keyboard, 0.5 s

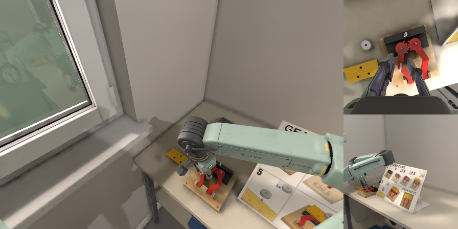R 120 520 312, 27 95 16, 53 0 -85, 33. Base. Camera 571, 0 64 77, 100 0 0

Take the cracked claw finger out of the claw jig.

> x33
